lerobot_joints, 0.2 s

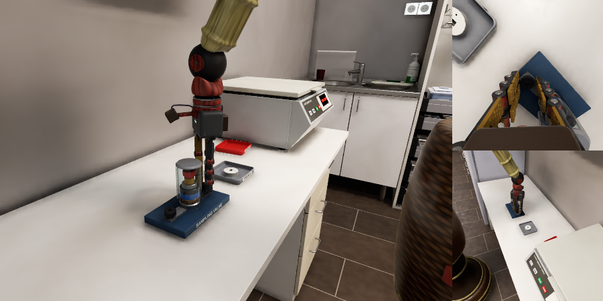R joints 52 34 35 81 3 29 131, 403 -462 803, 2 1 -100, 9 100 2, 30. Torso joints 263. Base. Camera 620 134 1112, -39 -86 -34, -91 40 2
{"j1.pos": 51.8, "j2.pos": 33.7, "j3.pos": 35.3, "j4.pos": 81.3, "j5.pos": 2.8, "j6.pos": 29.5, "j7.pos": 131.0, "grip.pos": 23, "t1.pos": 263.0, "forward.pos": 0.0, "left.pos": 0.0, "turn_left.pos": 0.0}

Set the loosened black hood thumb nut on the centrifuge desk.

{"j1.pos": 52.0, "j2.pos": 33.8, "j3.pos": 35.0, "j4.pos": 81.6, "j5.pos": 3.2, "j6.pos": 29.4, "j7.pos": 159.5, "grip.pos": 14, "t1.pos": 263.0, "forward.pos": 0.0, "left.pos": 0.0, "turn_left.pos": 0.0}
